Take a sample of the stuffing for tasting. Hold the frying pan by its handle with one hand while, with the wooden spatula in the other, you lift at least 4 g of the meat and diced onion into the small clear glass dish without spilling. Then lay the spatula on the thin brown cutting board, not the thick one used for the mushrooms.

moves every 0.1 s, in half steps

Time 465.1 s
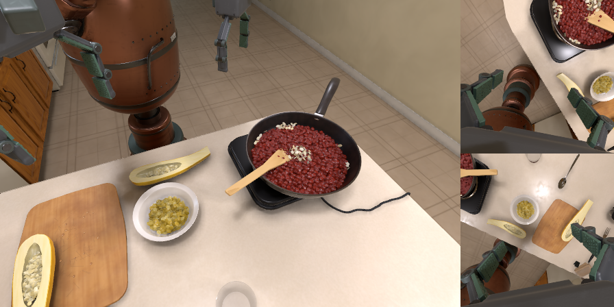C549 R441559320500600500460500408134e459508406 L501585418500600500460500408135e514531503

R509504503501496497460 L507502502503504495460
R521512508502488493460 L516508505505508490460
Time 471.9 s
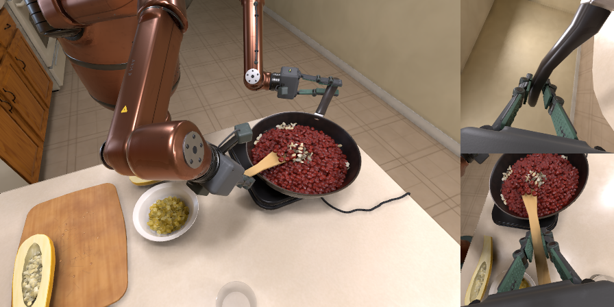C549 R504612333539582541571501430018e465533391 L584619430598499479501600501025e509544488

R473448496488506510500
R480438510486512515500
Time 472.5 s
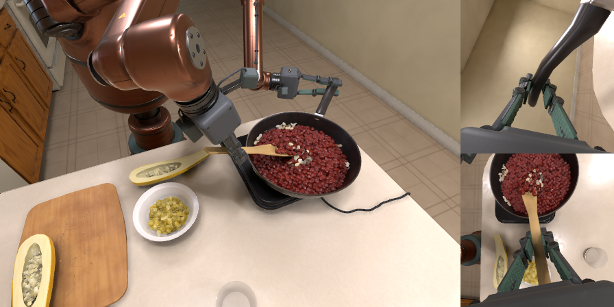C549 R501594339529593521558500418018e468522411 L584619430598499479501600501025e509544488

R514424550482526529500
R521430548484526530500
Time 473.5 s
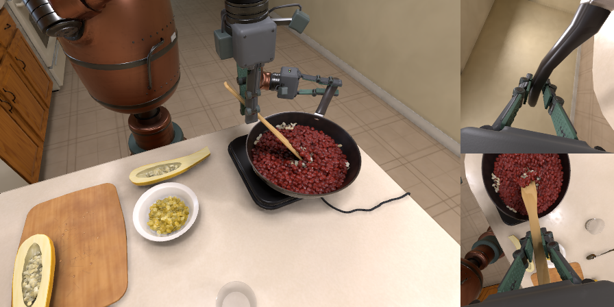C549 R507579353506600502530500405018e470523434 L584619430598499479501600501025e509544488

R454594487513500460500
R458602488513500460500
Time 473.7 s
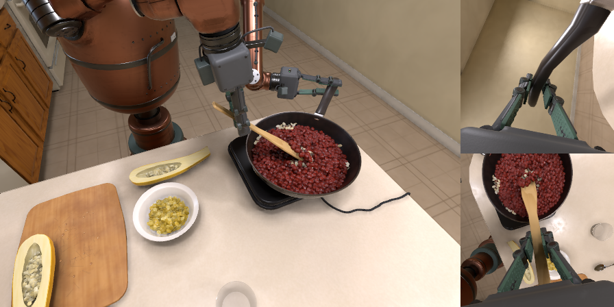C549 R503590351522597507531500405018e470524435 L584619430598499479501600501025e509544488

R467602489511502461500
R482598495511502463500
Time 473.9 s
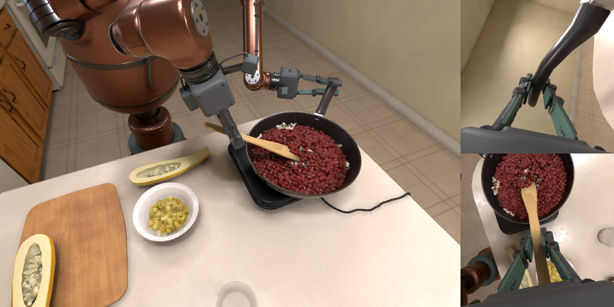C549 R500599350534593511530500405018e471525433 L584619430598499479501600501025e509544488

R494594500511500463500e514540464
R503580501510500465500e517556461
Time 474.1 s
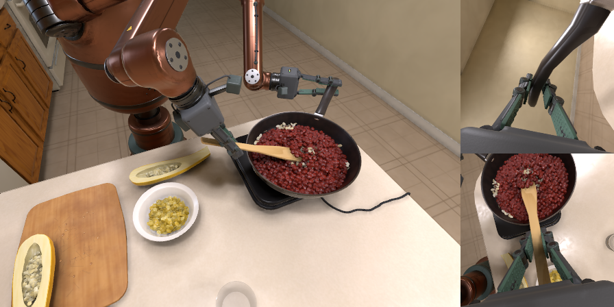C549 R499605350542590514530500405018e472528429 L584619430598499479501600501025e509544488

R505568503509500468500e515552468
R503540501507502475500e509534474
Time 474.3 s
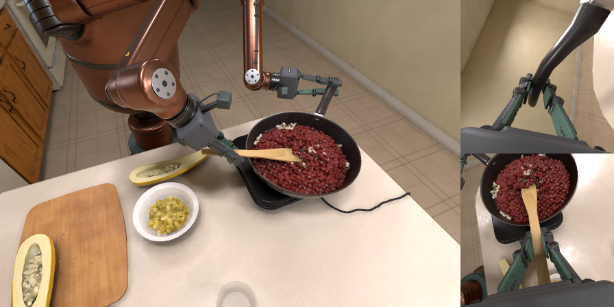C549 R500613350553583517531500405018e473533426 L584619430598499479502600501025e509544488

R501514502506502479500
R496488499504500486500
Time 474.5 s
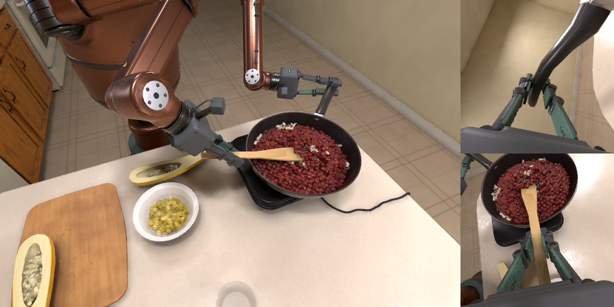C549 R500614351558579518530500405018e474535424 L584619430598499479501600502025e509544488

R491474499503500489500
R489462497503500491500
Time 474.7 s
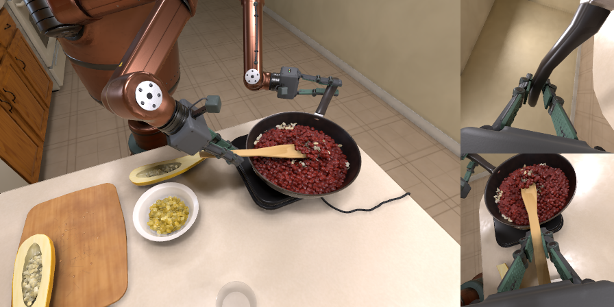C549 R499611350560578519530499405018e473534423 L584619430598499479501600502025e509544488

R486458496505500490500
R488458495505500490500
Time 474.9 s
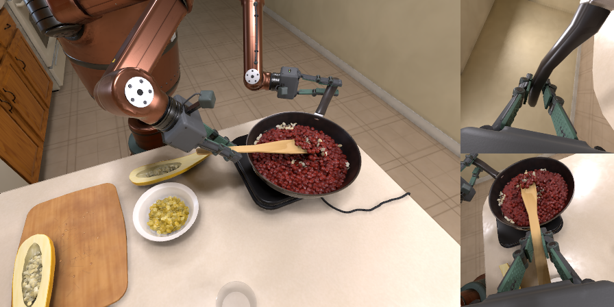C549 R498608350562576519530500405018e473532422 L584619430598499479501600502025e509544488

R489462497503500491500
R491472499
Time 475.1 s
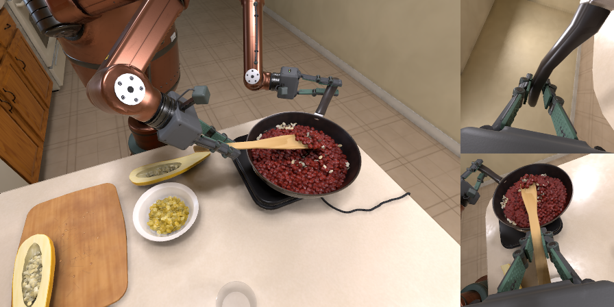C549 R497604350565574520530500405018e472529420 L584619430598499479502600502025e509544488

R494480500
hold
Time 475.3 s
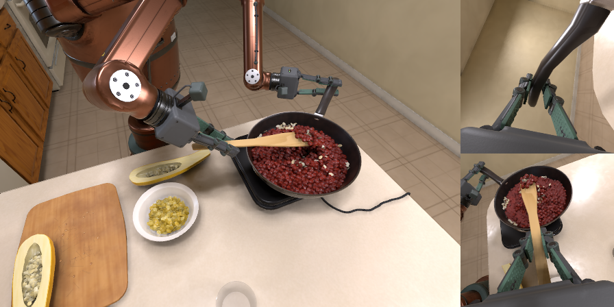C549 R497603350565573520530500405018e472528420 L584619430598499479501600502025e509544488

R497496499501500497500
hold
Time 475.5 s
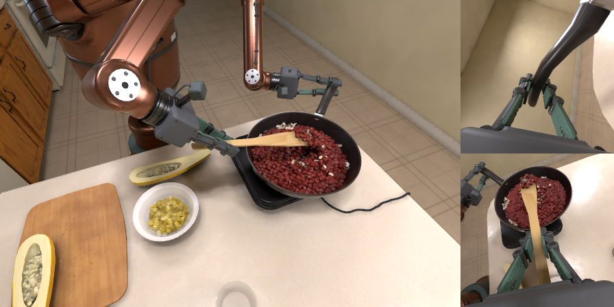C549 R496603349565573520530500405018e471528420 L584619430598499479501600502025e509544488

hold
hold
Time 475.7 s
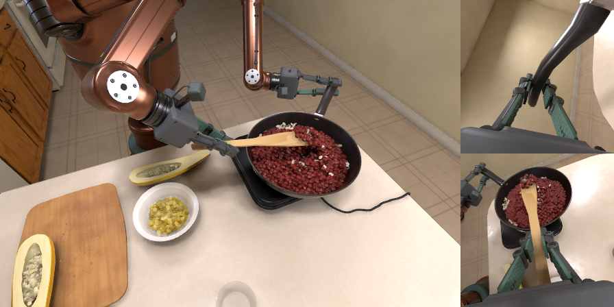C549 R496603349565573521530500405018e471528419 L584619430598499479502600502025e509544488

R501498502
hold
R500498500
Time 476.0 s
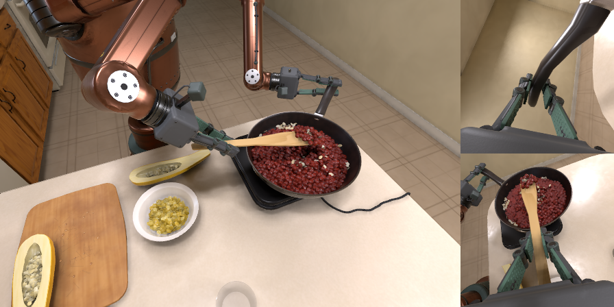C549 R496603349565573521530500405018e471528420 L584619430598499479502600502025e509544488

R495498497
R489498493500502500500
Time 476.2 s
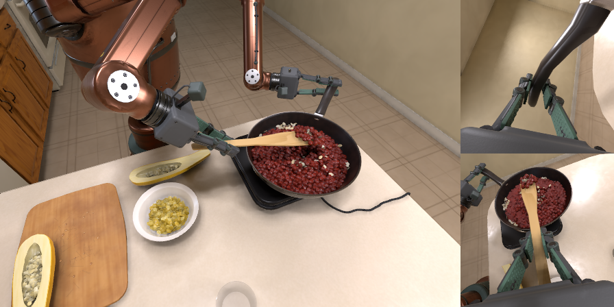C549 R496603349565573521530500405018e471528419 L584619430598499479502600502025e509544488

R481496485498506501500
R472494477499508503500
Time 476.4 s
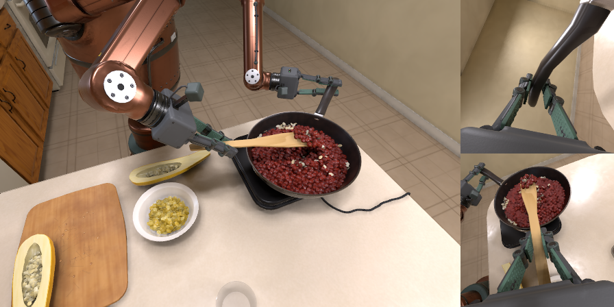C549 R495602348565573520529500404018e471528419 L584619430598499479502600502025e509544488

R461492468499510503500
R452492463501514502500
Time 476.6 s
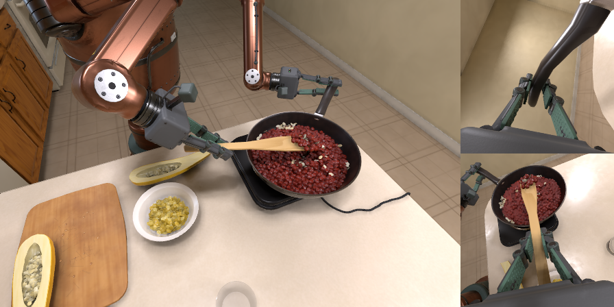C549 R493602347565574518527500404018e471527417 L584619430598499479502600502025e509544488

R444492455499516503500
R441492452499518504500
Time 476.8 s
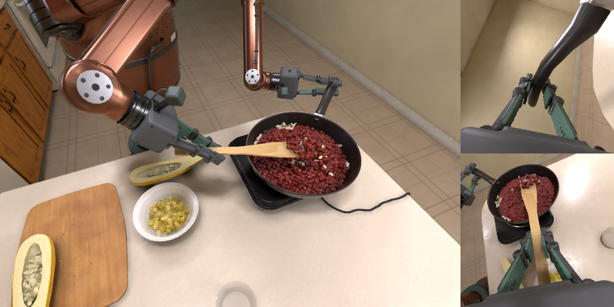C549 R489601343566574515522500403018e470527414 L584619430598499479502600502025e509544488

R438492448499518504500
R438494448501518502500
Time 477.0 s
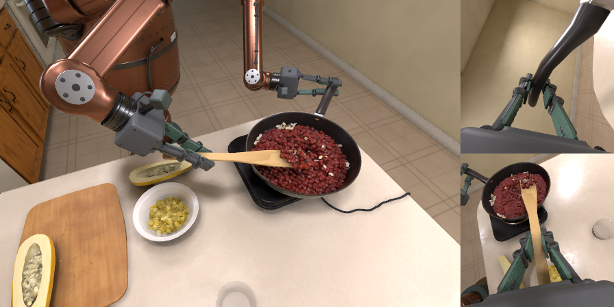C549 R482600337565575510516500401018e469526411 L584619430598499479502600502025e509544488

R438496448500520500500
R440498450500520500500
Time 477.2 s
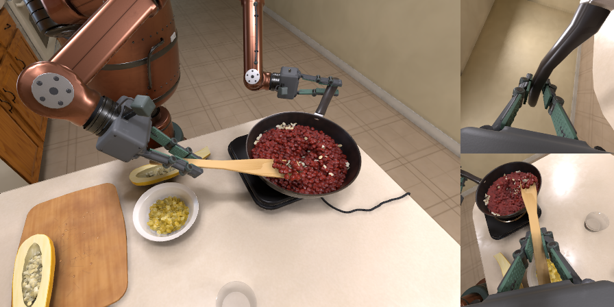C549 R477600334565575508511500401018e468526407 L584619430598499479502600502025e509544488

R443500451498520501500
R444504450498518501500
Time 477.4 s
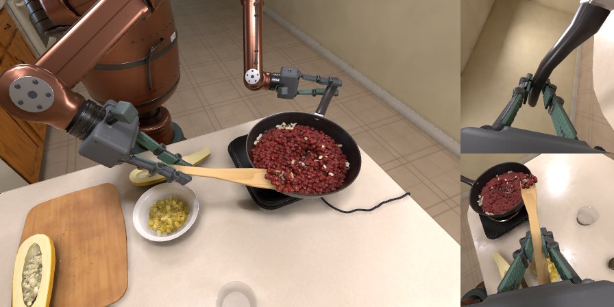C549 R472600329566575503505500400018e467526403 L584619430598499479502600502025e509544488

R445512452500520500500
R448520456501520502500
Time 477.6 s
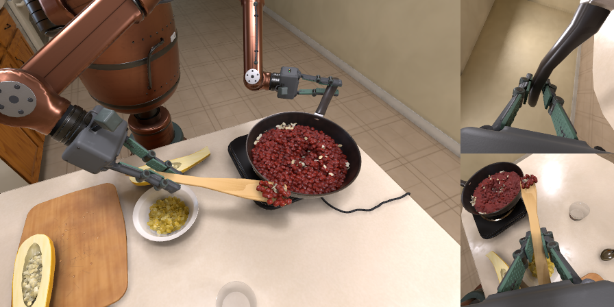C549 R466601324565576498498500400018e466526399 L584619430598499479502600502025e509544488

R453526458501520502500
R456532461501518502500
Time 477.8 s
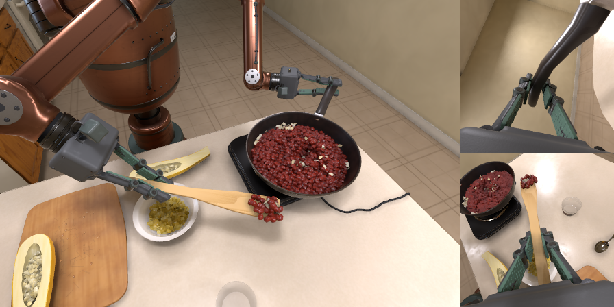C549 R463603321565576496493500400018e465528396 L584619430598499479502600502025e509544488

R459540465501520502500
R459544465499520503500
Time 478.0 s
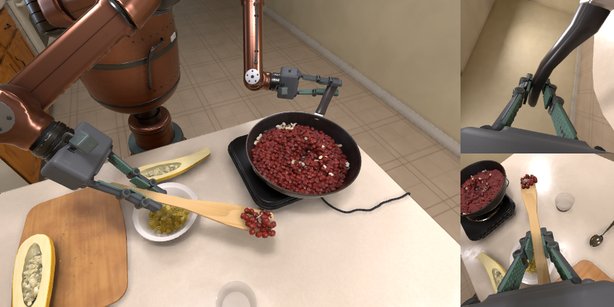C549 R458607316564576491486501401018e465530392 L584619430598499479502600502025e509544488

R462548466499520503500
R464546465499520503500
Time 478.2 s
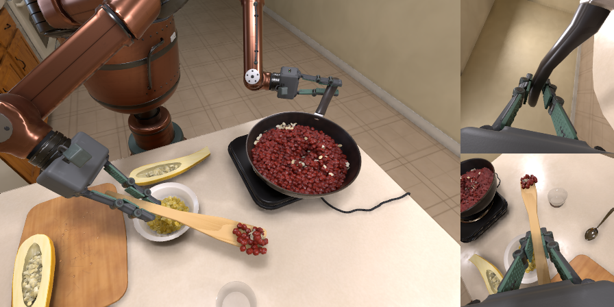C549 R454611313562577487479500402018e464532390 L584619430598499479502600502025e509544488

R466548465501520504500
R466546465501520504500
